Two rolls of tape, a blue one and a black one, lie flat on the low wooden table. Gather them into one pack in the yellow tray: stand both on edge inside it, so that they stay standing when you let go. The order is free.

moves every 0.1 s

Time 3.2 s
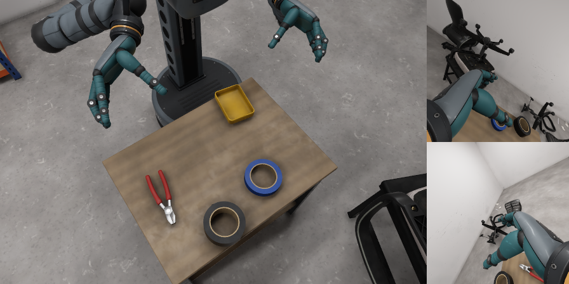C562 R459618330554533422418500443096t515488623i521606624m504606625r487607622l472604602e397635392 L546642388472535411405503531096t515512623i521394624m504394625r487393622l472396602e558684468

R500499501 L500500501
hold
Ri501500500r500489501l500498501
R500500502i502500500m501500500r500458494l502476507
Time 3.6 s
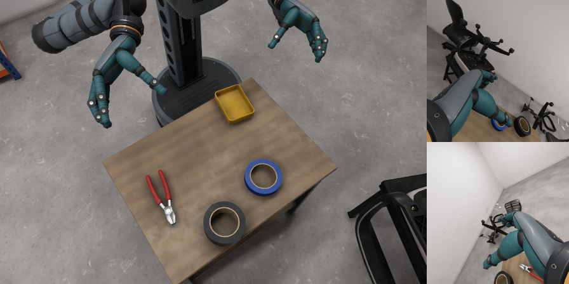C562 R459618330554533422418500443096t515488623i522605624m504606625r487600622l472602603e397635392 L546643388472535411405503531096t515512623i521394624m504394625r487393622l472396602e558684468

Ri502500500m502500500r502437467l506446496
Rm502500500r503449447l507439468
Rr502476457l505461455
Rl501488464
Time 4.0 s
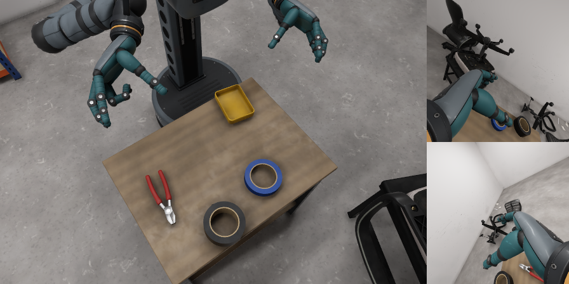C562 R459618330554533422418500443096t515488623i523606624m506606625r490539572l479537570e397635392 L546643388472535411405503531096t515512623i521394624m504394625r487393622l472396602e558684468

Rl500500486
Ri501498501r500501495l500501494
R501502500500497504500t500506501i500491501m500494500e500502502
R504506499501493511500t500511501i500486501m500488500e499506502
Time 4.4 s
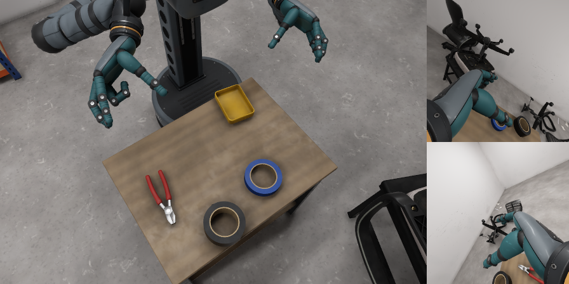C562 R459619329554536424420496441095t515491624i523599626m506603625r490540567l478539560e397635392 L546643388472535411405503531096t515512623i521394624m504394625r487393622l472396602e558684468

R507514497502492515500t500511501i500488500m500488500e499509501
R510520496502491516500t500512500i500490500m500488500e499504502
R514527494502491516500t500513500i500489500m500488500e501504500
R517533493502491515500t500513500i500489500m500488500e506514496
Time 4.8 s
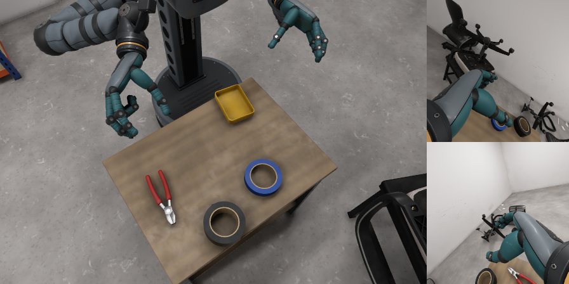C562 R464630327553552433432480430063t515507624i523584626m506587625r490540567l478539560e397638393 L546643388472535411405503531096t515512623i521394624m504394625r487393622l472396602e558684468

R520538492502490515500t500513500i500489500m500488500e511520494
R522541491502491515500t500511500i500495500m500489500e512521493
R522543490502491515500t500503500i500495500m500495500
R523544491502491514500t500502500i500497500m500496500
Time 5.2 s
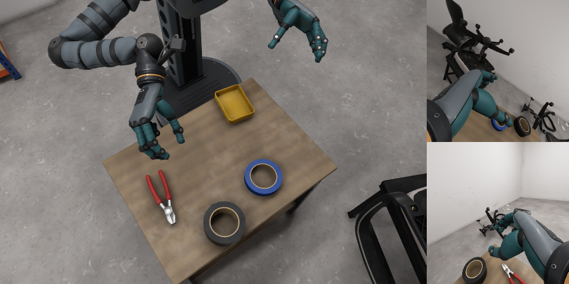C562 R474650323549566443449469420043t515517624i523576626m506575625r490540567l478539560e402647390 L546643388472535411405503531096t515512623i521394624m504394625r487393622l472396602e558684468

R523544491502492514500t500499500i500498500m500499500l501500499
R524544491502492514500t500509499i500495499m500495499r500500498l501501498
R524544491502492513500t500502500i500499500m500499500r500500499l501500500
R523544490502492513500t500506499i500497499m500497499l500500499
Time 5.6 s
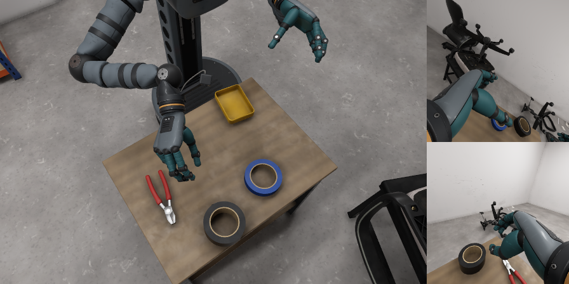C562 R484670318540577451467462414035t515522624i523572625m506572625r490540565l479539559e411658387 L546643388472535411405503531096t515512623i521394624m504394625r487393622l472396602e558684468

R523543490502492514500t500498500i500502500m500502500r500500501l500500501
R523543491502491515500e523514494
R522541492502491515500e523511494
R520538492502492514500e524510494
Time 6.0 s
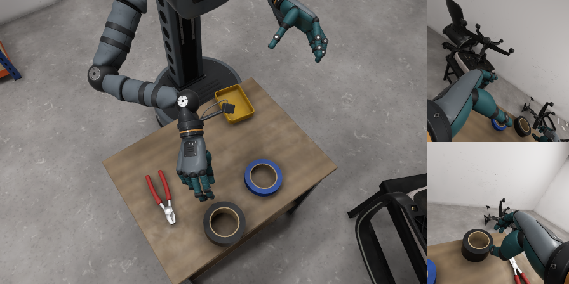C562 R494690314527587458488460409038t515521624i523573625m506574625r490540566l479539560e421664385 L546643388472535411405503531096t515512623i521394624m504394625r487393622l472396602e558684468

R518534493502492514500
R516529493502491515500
R514523495502491515500
R511517497502491515500
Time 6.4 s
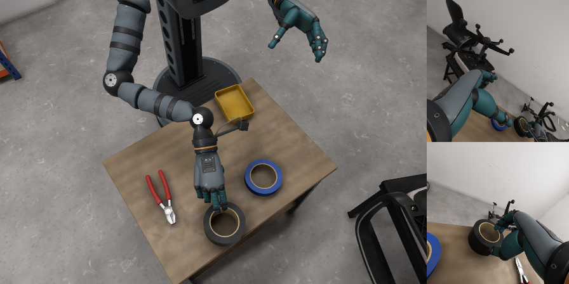C562 R500703311511593464510463408038t515520624i523574625m506574625r490540566l479539560e431667383 L546643388472535411405503531096t515512623i521394624m504394625r487393622l472396602e558684467

R506509498501493511500
R502503500500497505500
hold
hold
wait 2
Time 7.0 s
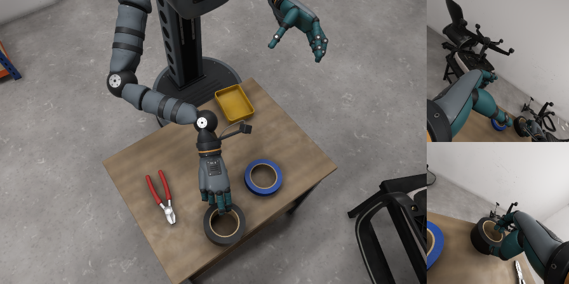C562 R501704311506593465516465408038t515520624i523574625m506574625r490540566l479539560e433666382 L546643388472535411405503531096t515512623i521394624m504394625r487393622l472396602e558684467

hold
R499498502
hold
R500499501
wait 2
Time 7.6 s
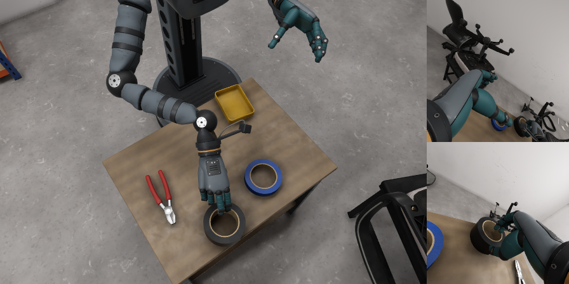C562 R501704311506594465516465408038t515520624i523574625m506574625r490540566l479539560e433666382 L546643388472535411405503531096t515512623i521394624m504394625r487393622l472396602e558684468

R501507501501500500500
R501515501
R500518501
R500517501
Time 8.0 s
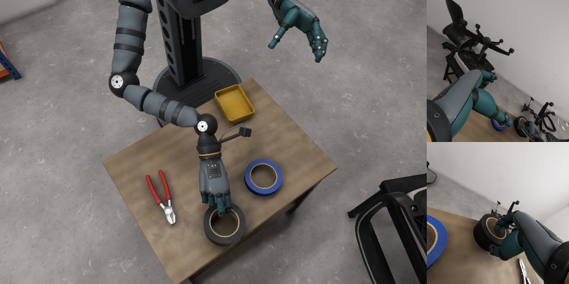C562 R501710311506594466516466408038t515520624i523574625m506574625r490540566l479539560e434668383 L546643388472535411405503531096t515512623i521394624m504394625r487393622l472396602e558684468

R500516501
R500512501
R500506501
hold
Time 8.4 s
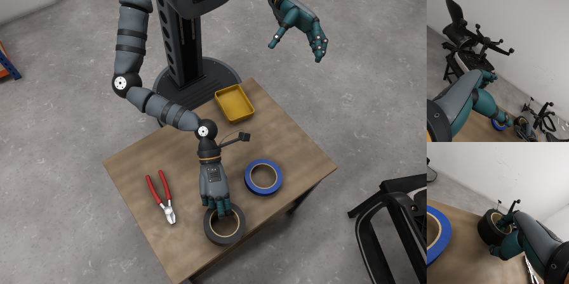C562 R501715311506594466516465408038t515520624i523574625m506574625r490540566l479539560e435670384 L546643388472535411405503531096t515512623i521394624m504394625r487393622l472396602e558684467

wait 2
Rt500504500i500496500m500496500
hold
Rt500504500i500496500m500496500
Rt500503500i500496500m500496500
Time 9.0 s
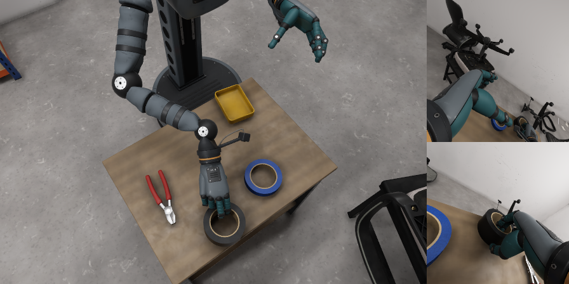C562 R501715311506594466516465408031t515524624i523570625m506570625r490540566l479539560e435670384 L546643388472535411405503531096t515512623i521394624m504394625r487393622l472396602e558684468

Rt500503500i500496500m500496500
Rt500503500i500496500m500496500
Rt500503500i500496500m500496500
Rt500503500i500501500m500496500
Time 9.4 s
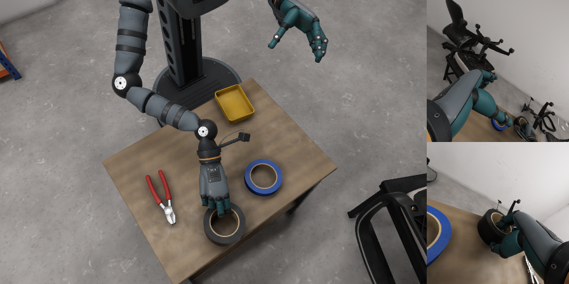C562 R501715311506594466516465408023t515527624i523566625m506565625r490540566l479539560e435670384 L546643388472535411405503531096t515512623i521394624m504394625r487393622l472396602e558684468

Rt500503500m500496500
Rt500503500m500496500
Rt500499500m501500500
Rt501509498i500495499m500496498r500500498l500500499
Rt502519494i499489498m500491496r500500497l500500497
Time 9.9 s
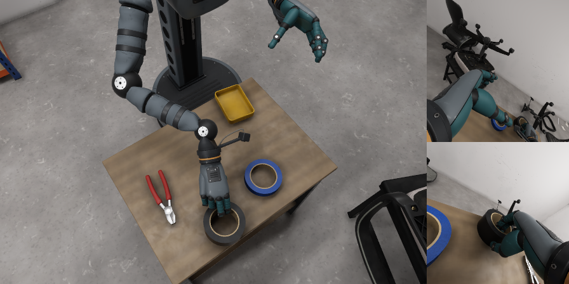C562 R501715311506594466516465408021t515529624i524567625m507563625r490540566l479539560e435670384 L546643388472535411405503531096t515512623i521394624m504394625r487393622l472396602e558684468

Rt503527490i498486496m499487494l501500497
Rt502524490m499487494r500500497
Rt502522492m499487495r500500497l501501498
Rt501516495i500492498m499489496l501500498
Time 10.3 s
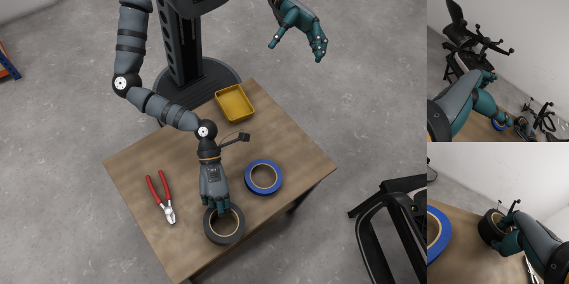C562 R501716311506594466516466408016t516532623i523564625m506562625r490540562l479540556e435670384 L546643388472535411405503531096t515512623i521394624m504394625r487393622l472396602e558684468

Rr500500497l500500498
Rl500500498
R500497501m500490496r500501497l500500498e501496498 L500498501
R500492501e501491498 L500493501e500493501
R500485501r500501498l500501498e502485499 L500486502e500486502
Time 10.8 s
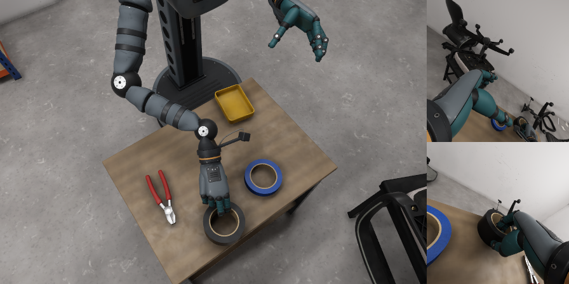C562 R501714311506594467516466407016t516532624i524564625m507562625r490540558l479540553e435668384 L546641388472535411405503531096t515512623i521394624m504394625r487393622l472396602e558682467

R500478501t501520493i499490497m499489495r500501498e502480500 L500479502e500481501
R500472501t502523491i498489496m499487494e501478499 L500475502e501477497
R500472501t502525490i498488496m499486494r500501499l500501499e501478499 L500474501e501477495
R500474500r499501499e501479499 L500476501e500478497
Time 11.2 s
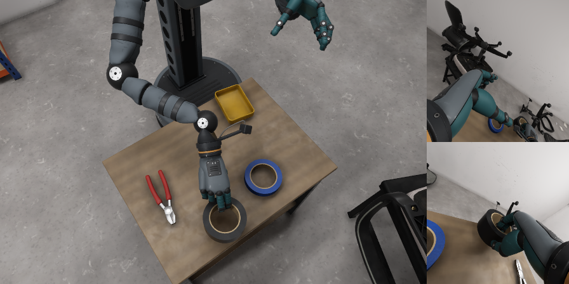C562 R501704311506594466516466407016t516532624i523564625m507562625r490541557l478541551e435659383 L546631388472535411405503531096t515512623i521394624m504394625r487393622l472396602e558673466

R500477501e502479500 L501479501e500479500
R500479501r500502499e502480500 L500480502e500480502
R500478501e502480500 L500479502e500480501
R500478501e502480500 L500479501e500480500
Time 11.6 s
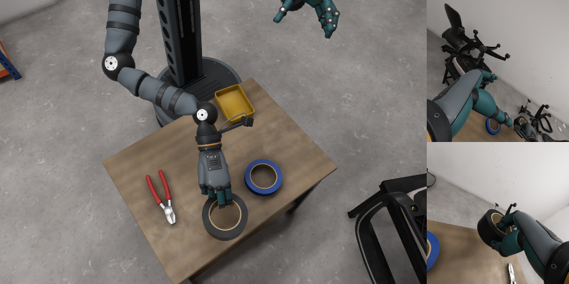C562 R501694311506594466516466407016t516532624i523564625m507562626r490543556l478542551e435650383 L546621388472535411405503531096t515512623i521394624m504394625r487393622l472396602e558663466

R500479501e502480500 L500480501e500480501
R500478501e502480500 L500480501e500480501
R500479502e502480500 L500481502e500481502
R500484502e503482501 L500484502e500483506
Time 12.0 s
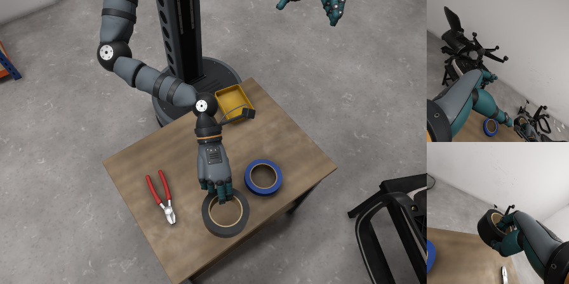C562 R501685311506594466516466407016t516532624i523564625m507562626r490543556l478542551e435640383 L546613388472535411405503531096t515512623i521394624m504394625r487393622l472396602e558654466

R500490501e504488501 L500491502e499489507
Le500497504
hold
hold
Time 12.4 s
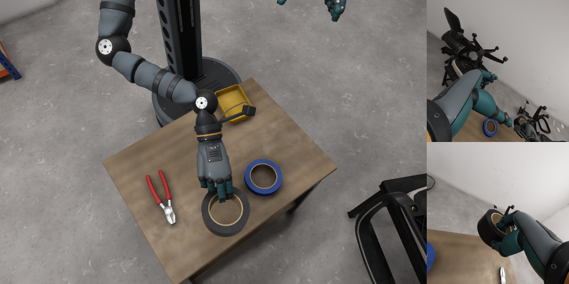C562 R501684311506594467516466407016t516532624i523564625m507562626r490543556l478542551e435638384 L546611388472535411405503531096t515512623i521394624m504394625r487393622l472396602e558652468

hold
R501497513502501497500
R503496526505502493500
R503497534508503490500
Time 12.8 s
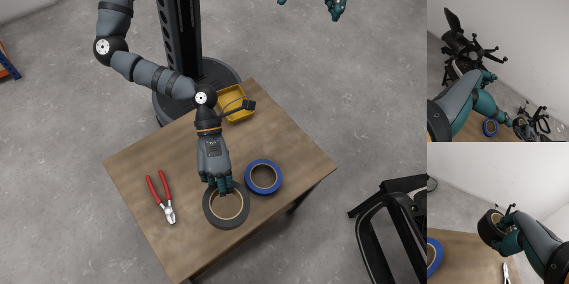C562 R502683316511595470513469406016t516532624i523564625m507562626r490543556l478542551e433638385 L546610388472535411405503531096t515512623i521394624m504394625r487393622l472396602e558651468

R504497537510504487500
R504497540511505486500
R504497541512504486500
R503498542512504486500e486503508
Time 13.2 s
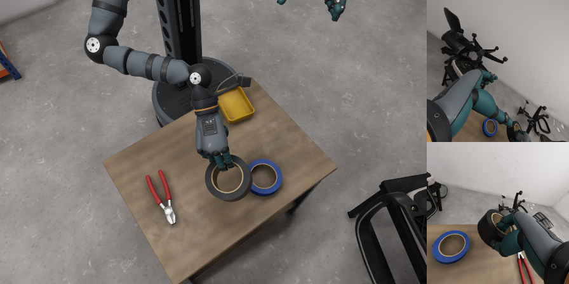C562 R505682334529595485502484401016t516532624i523564625m507562626r490543556l478542551e426641389 L546610389472535411405503531096t515512623i521394624m504394625r487393622l472396602e558651468

R503498543511504487500e486503509
R504499544511504487500e487505512
R504499544512504486500
R504500545512504486500
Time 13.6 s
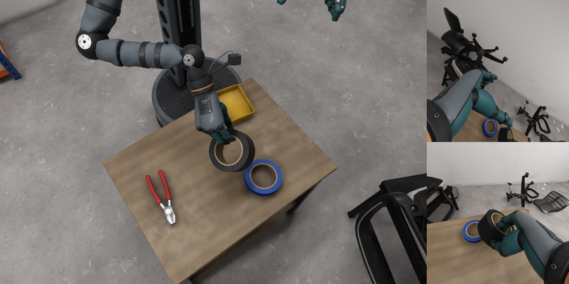C562 R507682354548588499494502400015t516532624i523564625m507562625r490543556l478542551e419642395 L546610388472535411405503531096t515512623i521394624m504394625r487393622l472396602e558651468

R503500546511504486500t501524491m499486493
R503501546511504487500
R503502546512504487500
R503503546512504486500e488507522
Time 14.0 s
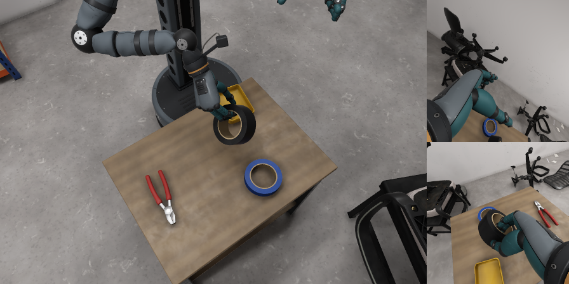C562 R509682374565575510490522403015t516532624i523564625m507561625r490543556l478542551e413646404 L546610389472535411405503531096t515512623i521394624m504394625r487393622l472396602e558651468

R503503545511505486500e488506524
R502504544511504486500e489506527
R502505542512504486500
R501506538512504486500t500524490m499488494
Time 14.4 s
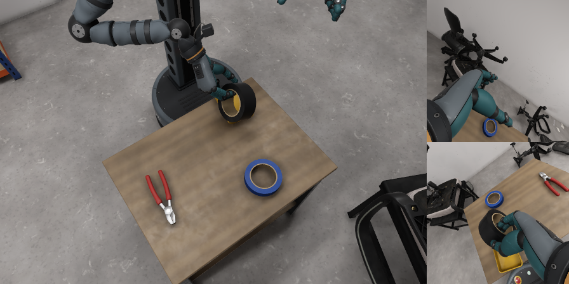C562 R510684394581557517490542410015t516532624i523564625m506561625r490543556l478542551e407649416 L546610389472535411405503531096t515512623i521394624m504394625r487393622l472396602e558652468

R501507535511504486500
R500509530511504487500
R500510525511504487500
R499512519511504487500
